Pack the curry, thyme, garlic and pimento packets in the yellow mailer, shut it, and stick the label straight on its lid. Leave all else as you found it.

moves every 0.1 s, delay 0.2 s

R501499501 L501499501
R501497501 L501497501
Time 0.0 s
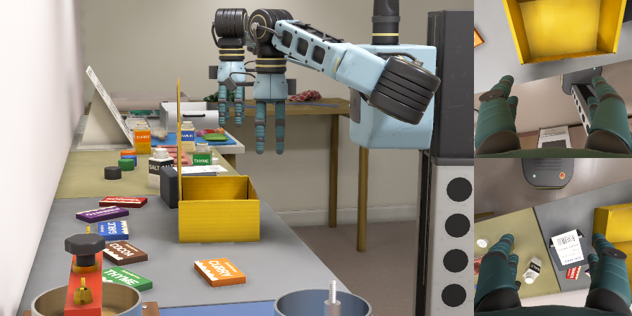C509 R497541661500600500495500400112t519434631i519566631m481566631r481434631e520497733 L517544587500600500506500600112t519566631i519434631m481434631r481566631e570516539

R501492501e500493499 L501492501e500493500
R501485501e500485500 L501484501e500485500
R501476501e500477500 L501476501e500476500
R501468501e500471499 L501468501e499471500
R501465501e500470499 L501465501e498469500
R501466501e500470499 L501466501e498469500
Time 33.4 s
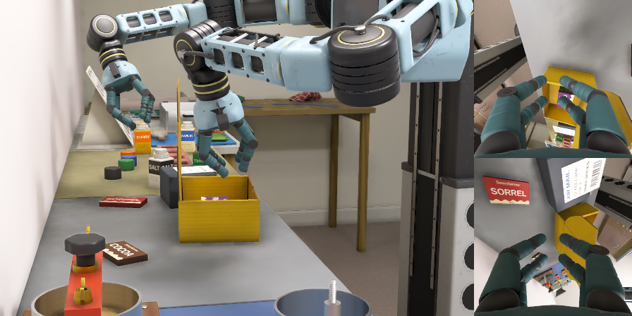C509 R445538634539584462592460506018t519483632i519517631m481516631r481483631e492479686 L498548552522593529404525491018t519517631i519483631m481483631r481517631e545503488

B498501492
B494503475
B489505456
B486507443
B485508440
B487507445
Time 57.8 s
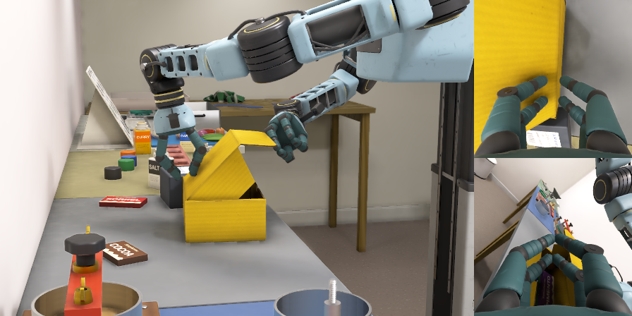C509 R525549601490514401443418494000t518496630i519510630m481505631r481493631e579517709 L474561599519598502402519489017t519517631i519484631m481484631r481517631e515499542

R484522498501500496500 Li500495501
R481518497501500491500 Lm500496501
R481513498502500485500i500497499e476505496
R481509498502500482500e473502499 Li500495502m500496501
R486505498502500485500r500503498e478499501
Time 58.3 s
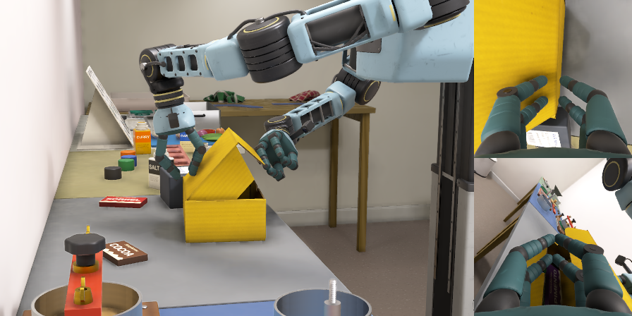C509 R518558600491515401439421494000t518496630i519510630m481505631r481493631e576524703 L473560599519598502402519489017t519517631i519484630m481484631r481517631e515499542

R491502499502500490500e486500501 Li500495502m500496501
Rt500502499e493500501
Li500495502m500496501
hold
Rt500502500 Li500494502
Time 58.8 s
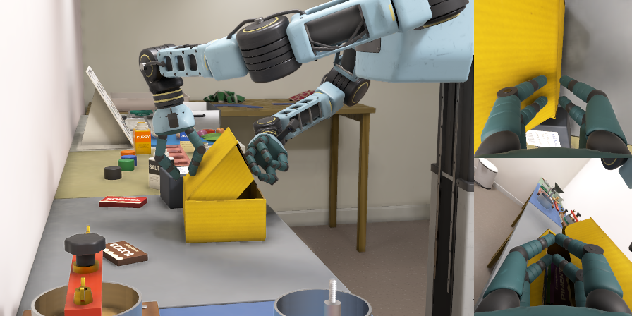C509 R515559600493518402429430493000t518496630i519510630m481505631r481492630e571524703 L473560599519598502402519489017t519517631i519484631m481484631r481517631e515499542

hold
R501499499500500498500 L504502500
R502499499500500496500m500498498 L505504500500501499500
R504501499500500494500 L507504500500501501500i500493502m500495502
R505504500501500492500 L507505500500500503500
R506507500501500491500i500496499 L508505500500500505500
R507508500501500490500 L508506500500500506500i500491503m500492503
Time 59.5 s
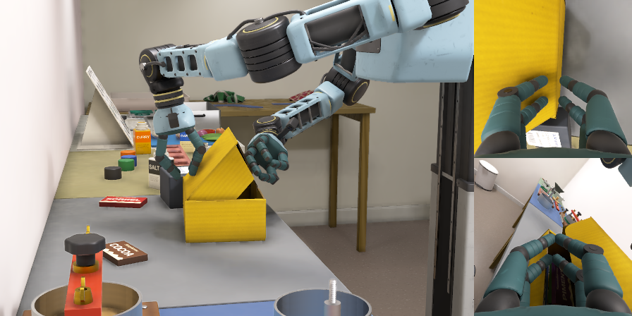C509 R515559599493518402426433493000t518497631i519510630m481505630r481492630e571524703 L474561600519598502402519490016t519517631i519485630m481485630r481517631e515499542

R507509500501500490500 L508506500499500506500i500490503
R507510500501500490500 L508506500499500507500i500489503m500491503e500501490
R506510500501499490500 L508507500499500508500i500488503m500490503
R507509500501499491500 L508508500499500509500i500487503m500489503
R508508501501499493500 L508509500499500510500i500486504m500488504
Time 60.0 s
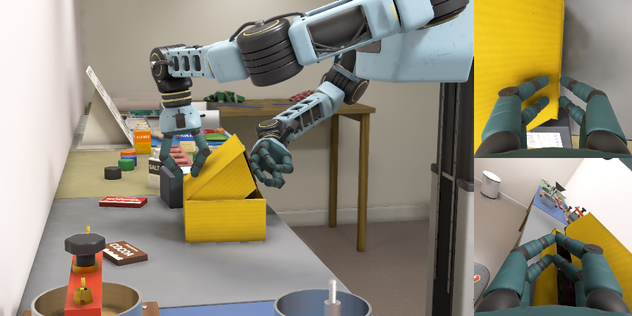C509 R518563600496520402418444492000t518496631i519510631m481505630r481492630e570523703 L475561600511599501401511490015t519517631i519487630m481486630r481517631e515499537

R510506501 L509511500499500510500m500487504
R512501511501499500500t500499500i500499499m500501500r500500499 L508511500499500510500i500485504
R512496524502499505500t500492500i500504500m500509501r500493501 L508513500499500510500i500484504m500486504
R506493544503497512500t500487500i500508500m500514501r500487501 L507513500499500510500m500486503
R498494561504495519500t500487500i500508500m500513501r500488501e509465527 L507512500499500509500i500486503
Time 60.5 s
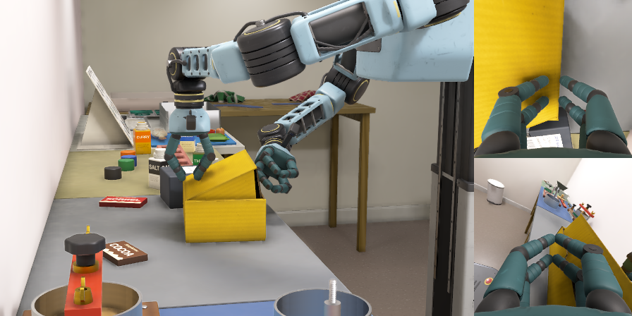C509 R521566601498521402414450491000t518496631i519510631m481506630r481492630e571523704 L477563600499600500401499490016t519517631i519485631m481485631r481517631e515500534

R487495573505493525500 L506511500
R478497578506492529500t500497500i500503500m500503500r500497500 L504508500499500504500i500489502
R470500579507491532500 L503501499m500491502
R465503578508491534500r500501500 L502490499
R463505577509492535500m500499500e494493504 L503480495500500500500
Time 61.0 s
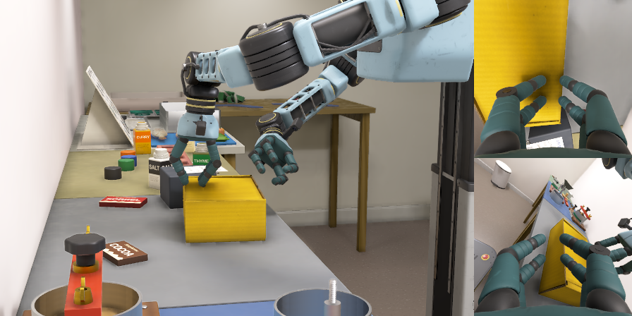C509 R519564623498526404429432483020t518482631i519518631m481520631r481480631e575511713 L478565600489599499401489490019t519517631i519482631m481482631r481517631e516501532

R462507576509493535500e492498501 L503472489i500493502
R464508572510494534500r500501500 L507473473501500497500i500506499m500505499
R466509568509494531500 L510479456501500495500i500510498m500509498
R471509554508495526500m500499500r500501500 L513488441501500493500i500510497
R477507537507496520500 L514495433500500492500
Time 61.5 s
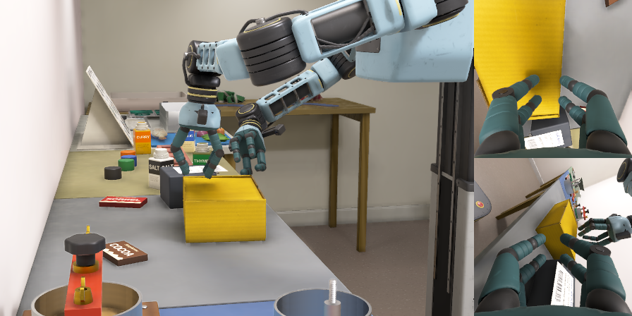C509 R505566653494535407468411468020t518482631i519518631m481519631r481481631e573507715 L479558598489599499401489490029t519517631i519472634m481474633r481517631e515499528

R485505520505498513500 L513500437500500492500
L512501448500500493500i500502500
L509501465
hold
hold
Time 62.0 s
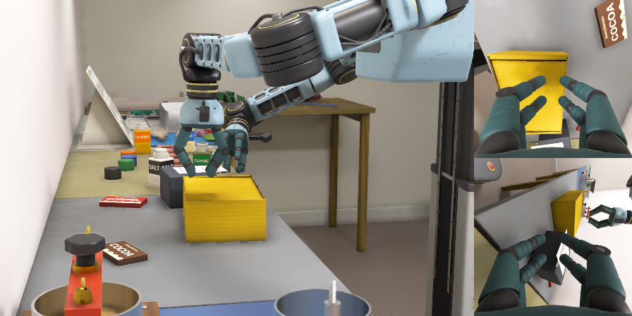C509 R495569668489541409494409460020t518482631i519518631m481518631r481482631e569511713 L484556574498600500401498490019t519517631i519482631m481482631r481517631e522498505

R501500500 L501500497
hold
hold
hold
hold
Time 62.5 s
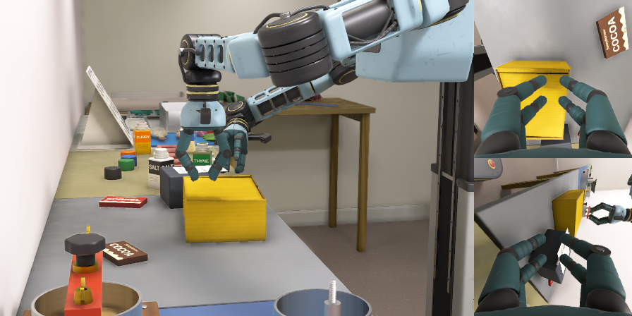C509 R495570668488541409495409459020t518482631i519518631m481518631r481482631e569511713 L485556571500600500401500490018t519517631i519483631m481482631r481517631e523498504

hold
L501500498
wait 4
R501500497495501501500
R502500495490502502500
R502501491483504503500
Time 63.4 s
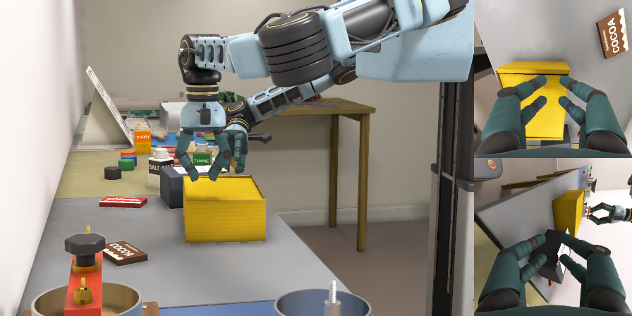C509 R495570668488541409495409460020t518482631i519518631m481518631r481482631e569511713 L485556570500600500401500490018t519517631i519483631m481482631r481517631e523498504

R502502486479505504500
R500502479480505504500
R498501473484504503500e499523482
R496500470490503502500t500505499i500492498m500491498r500508498e499516487
R495500470t500504500i500496500m500496500r500504500e498510491
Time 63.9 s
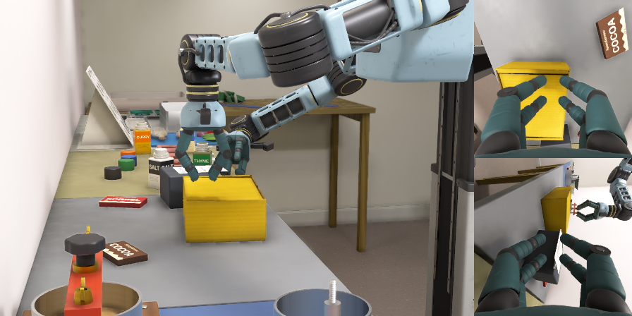C509 R495570665483521404496402479020t518482631i519518631m481518631r481482631e570519707 L485556570500600500401500490018t519517631i519483631m481482631r481517631e523498504

R497500475t500504500m500496500r500504500
R498500482t500503501i500498501m500497501r500503501
Rt500504501i500497501m500496501r500503501
R500499495t500504500i500496500m500496500r500504500
Rt500505500i500496500m500495500r500505500
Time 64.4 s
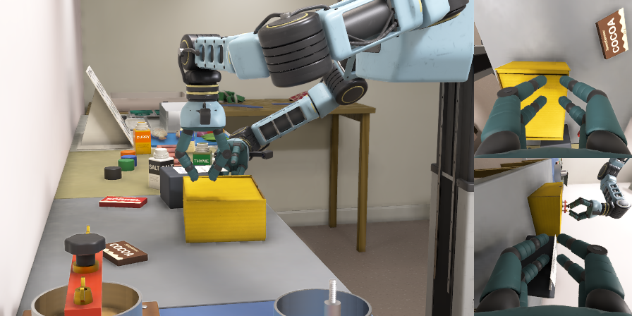C509 R494570654480513403498401488010t518487631i519513631m481512631r481487631e570523703 L485556570500600500401500490018t519517631i519483631m481482631r481517631e523498504

Rt500506500i500495500m500495500r500505500
Rm500495500r500505500
Rt500504500i500496500m500499500r500504500
R503498500t500503499i500497499m500495498r500504499
R505495500t500509495i500486493m500485492r500514493
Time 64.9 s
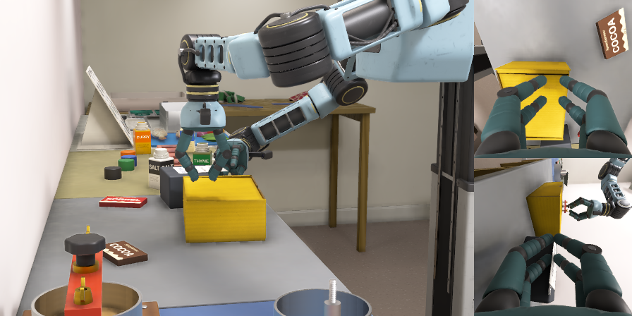C509 R493570654480513403498401488000t518494632i519508631m481507632r481493631e570523703 L485556570500600500401500490018t519517631i519483631m481482631r481517631e523498504

R510488502t500504498i500494497m500493497r500506497
R516479504t500502499i500496498m500495498r500504498
R524466506499501498500t500502499e529478517
R528455506499503495500e540477514
R527452499498504493500t500502499i500496498m500496498e543481508 L501499499
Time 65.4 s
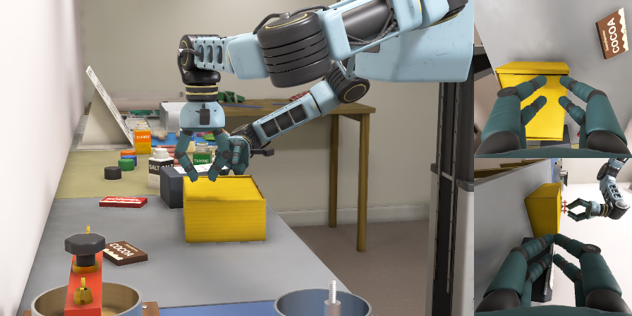C509 R496566654480513403497401487000t518495631i519508631m481506631r481493631e575520707 L484556570500600500401500490018t519517631i519483631m481482631r481517631e523498504

R521456489499505492500e538483504
R515465469498505491500i500497498e529488501
R508473448498506490500e518492500
R503481430498506489500e505499499
R499487419498507489500e493506498
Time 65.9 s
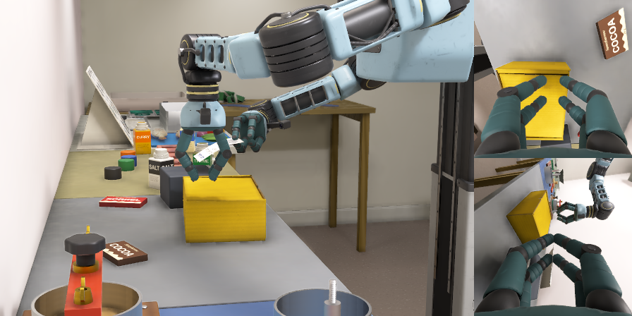C509 R504550651476514404487402489000t518495631i519508631m481506631r481493631e589513709 L485556570500600500401500490018t519517631i519483631m481482631r481517631e523498504

R497492414498507489500e481512497
R495496412498507490500e471518495
R494497414499506491500
R494498417499506491500t500502499r500504498
R495498429499505493500
